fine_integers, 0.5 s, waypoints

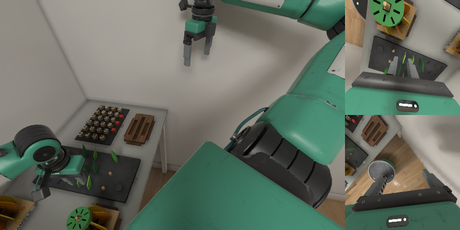R 410 -527 402, 0 0 -100, 0 -100 0, 110. L 475 -3 143, -1 0 -100, 72 70 0, 26. Base. Camera 109 -62 655, 47 -52 -71, -74 -67 0
41034,-52684,40235,-31402,1,41,11000,47474,-320,14259,-12213,-28845,1,2615,0,0,0

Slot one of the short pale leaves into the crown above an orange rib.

40988,-52693,40240,-31407,1,23,11000,50883,-1746,8386,-15216,-27469,-20,1287,3,-2,2
